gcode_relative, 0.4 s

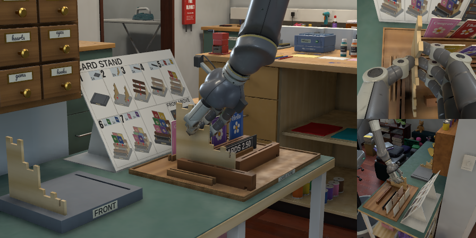R 553 -70 124, 57 -31 -76, -38 -92 9, 1, tips 0 -14 176, 30 10 178, 0 10 178, -30 10 179. Base. Camera 174 1230 448, 30 -93 -22, -95 -31 0

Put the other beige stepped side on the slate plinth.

G91 G1 X2.7 Y2.1 Z8.1 A0.0 B0.0 C0.0 S0.3
